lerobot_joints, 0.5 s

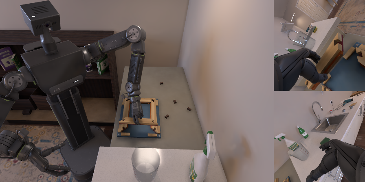R joints 28 51 -12 119 69 -62 83, 544 -180 288, 16 88 -44, 92 -29 -25, 81, tips 13 -10 103, 18 89 104, 3 90 105, -11 90 102, -24 88 86. L joints -51 142 8 123 155 28 -59, 497 236 108, 30 11 -95, -69 71 -14, 37, tips 13 -15 104, 20 -64 105, 5 -65 105, -9 -36 47, -18 -35 43. Torso joints 764. Base. Camera 949 -168 881, -56 49 -66, 67 75 -1
{"right_j1.pos": 27.8, "right_j2.pos": 51.4, "right_j3.pos": -12.1, "right_j4.pos": 118.6, "right_j5.pos": 68.7, "right_j6.pos": -61.8, "right_j7.pos": 83.3, "right_grip.pos": 100, "right_thumb_x.pos": 12.5, "right_thumb_y.pos": -10.4, "right_thumb_z.pos": 103.3, "right_index_x.pos": 17.8, "right_index_y.pos": 89.0, "right_index_z.pos": 104.3, "right_middle_x.pos": 3.3, "right_middle_y.pos": 89.6, "right_middle_z.pos": 105.3, "right_ring_x.pos": -10.5, "right_ring_y.pos": 89.9, "right_ring_z.pos": 102.2, "right_little_x.pos": -23.7, "right_little_y.pos": 87.9, "right_little_z.pos": 85.8, "left_j1.pos": -51.0, "left_j2.pos": 142.3, "left_j3.pos": 7.5, "left_j4.pos": 123.4, "left_j5.pos": 155.4, "left_j6.pos": 28.0, "left_j7.pos": -59.2, "left_grip.pos": 46, "left_thumb_x.pos": 13.1, "left_thumb_y.pos": -14.6, "left_thumb_z.pos": 104.4, "left_index_x.pos": 20.0, "left_index_y.pos": -63.9, "left_index_z.pos": 105.0, "left_middle_x.pos": 5.2, "left_middle_y.pos": -64.5, "left_middle_z.pos": 105.2, "left_ring_x.pos": -8.9, "left_ring_y.pos": -35.8, "left_ring_z.pos": 46.7, "left_little_x.pos": -18.5, "left_little_y.pos": -35.1, "left_little_z.pos": 42.6, "t1.pos": 764.1, "forward.pos": 0.0, "left.pos": 0.0, "turn_left.pos": 0.0}

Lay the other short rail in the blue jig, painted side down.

{"right_j1.pos": 27.9, "right_j2.pos": 51.3, "right_j3.pos": -12.3, "right_j4.pos": 118.5, "right_j5.pos": 68.6, "right_j6.pos": -61.8, "right_j7.pos": 83.3, "right_grip.pos": 100, "right_thumb_x.pos": 12.5, "right_thumb_y.pos": -10.3, "right_thumb_z.pos": 103.3, "right_index_x.pos": 17.8, "right_index_y.pos": 89.0, "right_index_z.pos": 104.3, "right_middle_x.pos": 3.3, "right_middle_y.pos": 89.6, "right_middle_z.pos": 105.3, "right_ring_x.pos": -10.6, "right_ring_y.pos": 89.9, "right_ring_z.pos": 102.2, "right_little_x.pos": -23.7, "right_little_y.pos": 87.8, "right_little_z.pos": 85.8, "left_j1.pos": -51.2, "left_j2.pos": 142.1, "left_j3.pos": 7.9, "left_j4.pos": 123.3, "left_j5.pos": 155.9, "left_j6.pos": 27.9, "left_j7.pos": -59.9, "left_grip.pos": 27, "left_thumb_x.pos": 15.3, "left_thumb_y.pos": -34.5, "left_thumb_z.pos": 99.4, "left_index_x.pos": 19.0, "left_index_y.pos": -52.8, "left_index_z.pos": 102.5, "left_middle_x.pos": 4.7, "left_middle_y.pos": -56.5, "left_middle_z.pos": 103.2, "left_ring_x.pos": -9.1, "left_ring_y.pos": -36.0, "left_ring_z.pos": 46.5, "left_little_x.pos": -18.1, "left_little_y.pos": -35.1, "left_little_z.pos": 42.6, "t1.pos": 712.2, "forward.pos": 0.1, "left.pos": -0.1, "turn_left.pos": 0.0}
